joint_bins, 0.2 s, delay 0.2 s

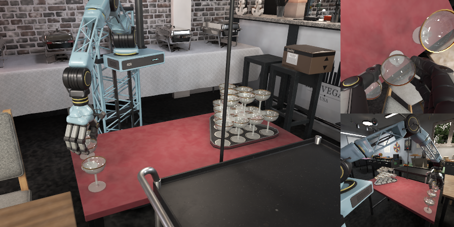R joints 42 57 -6 75 7 48 12, 630 -583 126, 0 0 -100, 48 -88 0, 80, tips 0 -50 176, 30 43 179, 0 53 178, -30 44 178. Torso joints 551. Base. Camera 1633 -997 689, -70 61 -39, 66 75 -1

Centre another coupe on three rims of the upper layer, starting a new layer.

119 115 128 140 127 129 136 109 128 128 128 128 128 128 128 128 128 128 128 128 128 128 128 128
